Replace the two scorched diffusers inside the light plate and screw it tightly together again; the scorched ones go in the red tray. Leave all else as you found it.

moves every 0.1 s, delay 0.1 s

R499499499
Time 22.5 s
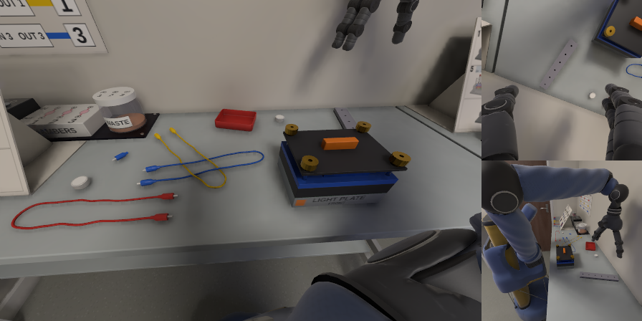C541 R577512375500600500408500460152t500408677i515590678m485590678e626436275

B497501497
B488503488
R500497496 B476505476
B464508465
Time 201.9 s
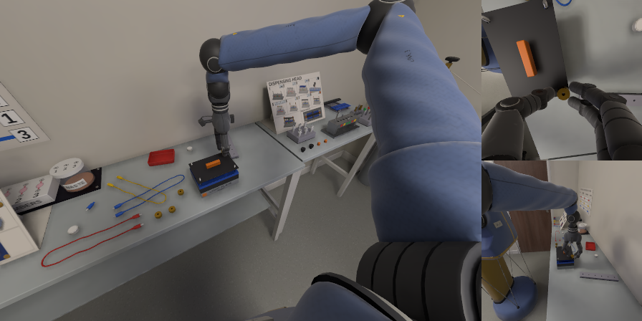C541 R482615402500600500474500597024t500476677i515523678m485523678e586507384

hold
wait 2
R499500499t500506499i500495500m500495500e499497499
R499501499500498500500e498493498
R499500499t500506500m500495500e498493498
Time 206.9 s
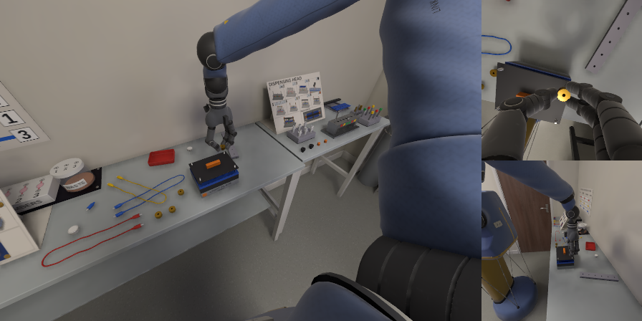C541 R480609400499600500578501563013t500482676i515517678m485518678e577479373

R469498456500533499500
R468498455500533500500
R469499454499533500500
R470499455499534500500e470503505
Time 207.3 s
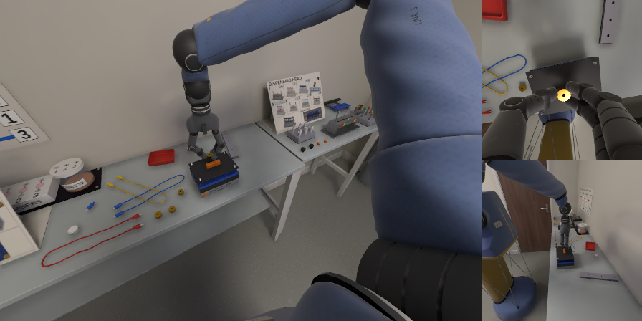C541 R467607382500600501598500519013t500482676i515517678m485518678e570485378

R469499455499534500500e468500503
R469499455500533501500
R472503459500533500500
R476511464499534500500
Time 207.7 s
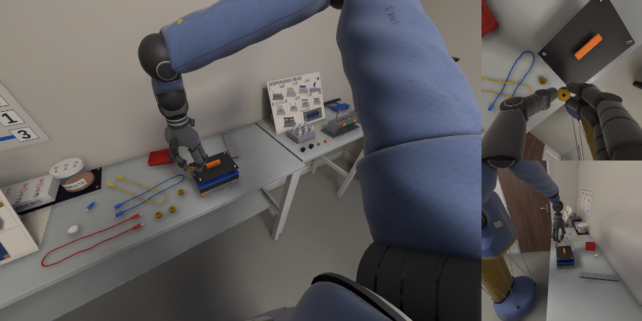C541 R454607363500600501595500468013t500482676i515517678m485518678e555485379

R484526476499534501500e477523511
R493540489500533501500e484531514
R499547496500528500500e488538517
R500547498500521500500e491537516
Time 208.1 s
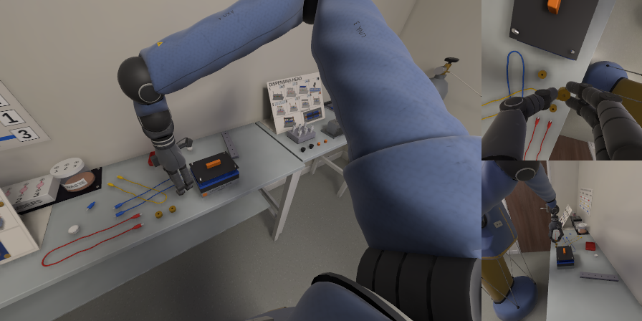C541 R447619353500600501566500425013t500482676i515517678m485518678e542493383

R500538498500511501500e494529511
R500527498e496520507
R500517498
R500511498500500500500t500508497i500494497m500494498
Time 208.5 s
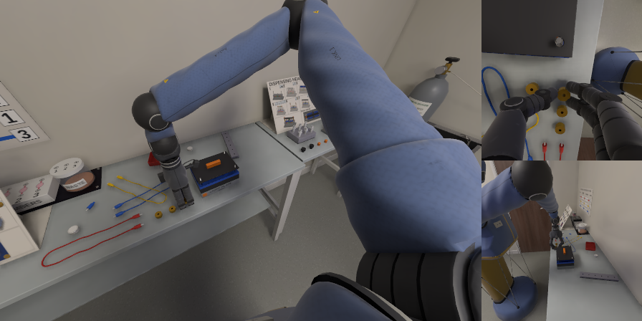C541 R447637352500600500550500413013t500482676i515517678m485518678e538506388

R500506499t500503499i500498499m500498499
Rt500499500i500501500m500501500
Rt500498500i500502500m500502500
Rt500497500i500503500m500503500
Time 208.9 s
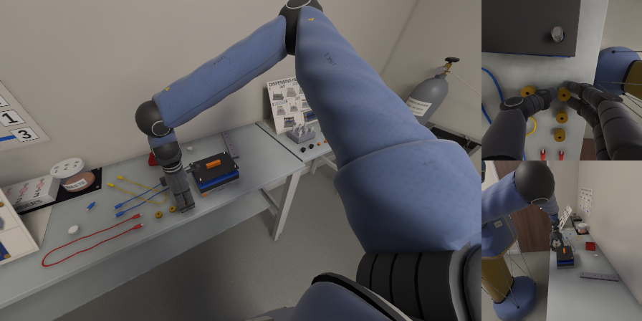C541 R447640352500600500550500413015t500481677i515518678m485519678e537509389

Rt500496500i500504500m500504500
Rt500492500i500508500m500508500
Rm500505500
Ri500504500
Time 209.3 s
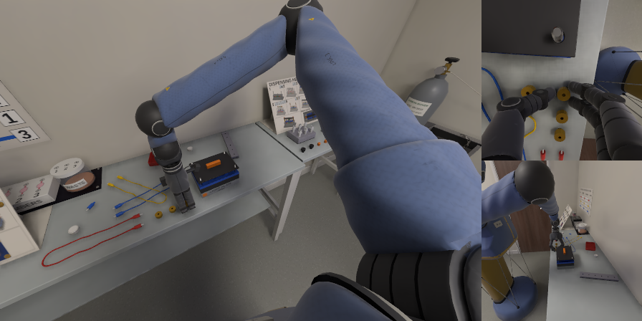C541 R447640352500600500550500413024t500476677i515522678m485523678e537509389

hold
hold
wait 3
R499490499
R499481499
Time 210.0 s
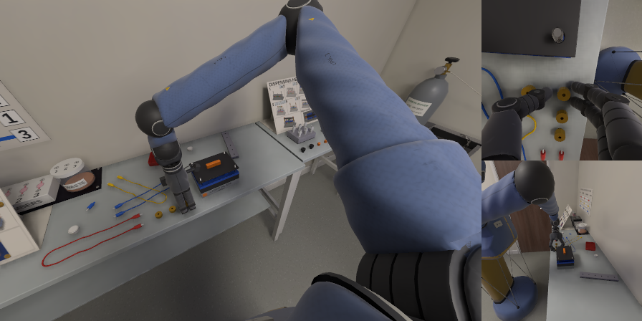C541 R447640352500600500550500413032t500472677i515526678m485526678e537509389

R500471498
R500463498t500499500i500501500m500501500e510477492
R499455499e512471489
R500452500e514472489
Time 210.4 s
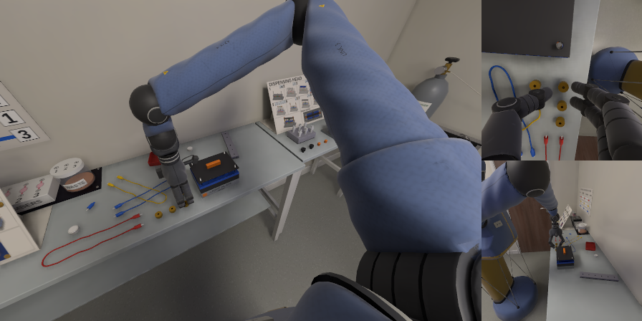C541 R447628352500600500550500413032t500472677i515526678m485527678e541501386

R506455507e522476490
R514464516e529482492
R523479527
R529492535
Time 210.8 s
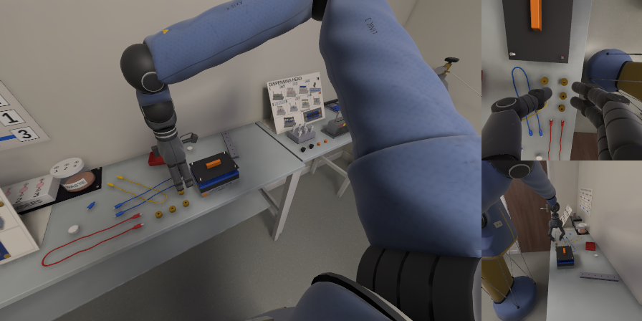C541 R450609356500600500550500413034t500471677i515527678m485527678e550489381

R532499537
R531500536e536504499
R529499533
R527498530
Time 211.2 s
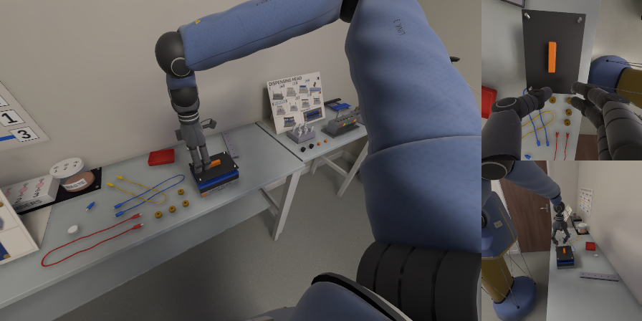C541 R464608372500600499550499413034t500471677i515527678m485527678e567490381

R521498523
R513499515
R505499506
hold
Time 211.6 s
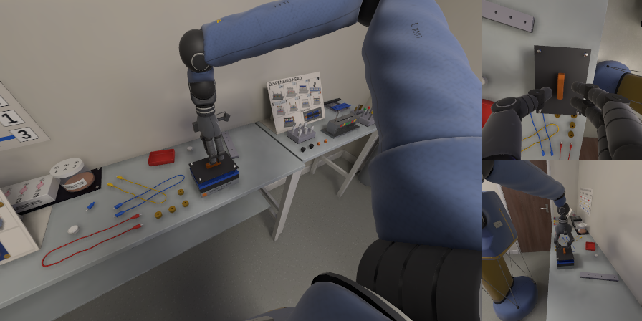C541 R473608383500600499550500413034t500471677i515527678m485527678e577492380

hold
hold
R500499499
hold
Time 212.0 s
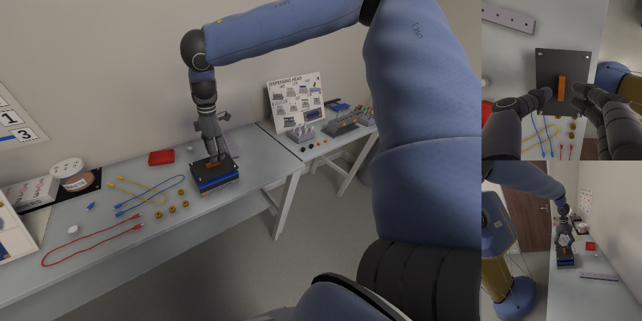C541 R473608384500600500550500413034t500471677i515527678m485527678e578492380

hold
hold
R498505498
R498511497
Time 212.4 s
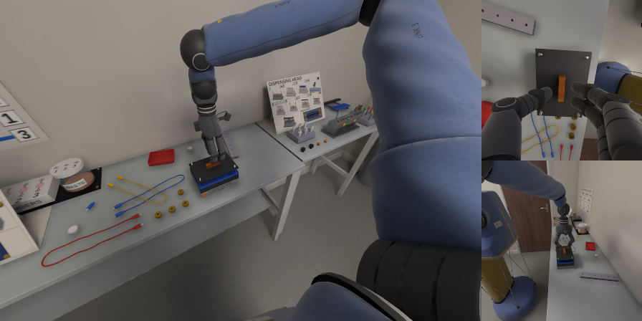C541 R473608384500600500550500413034t500471677i515527678m485527678e578492380

R498513497
R499512498e498506503
R499510498
R499508498
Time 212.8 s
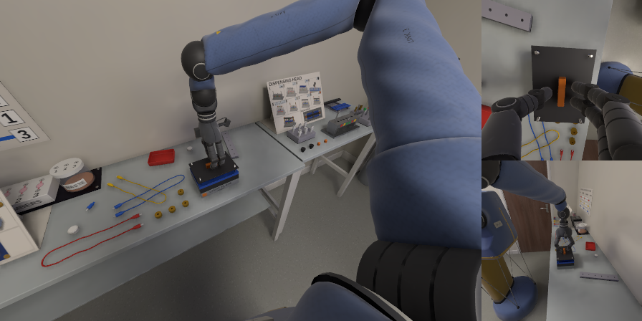C541 R473614383500600500550500413034t500471677i515527678m485527678e576495382

hold
R500500499
Rt500505500i500496500m500496500
Ri500495500m500495500
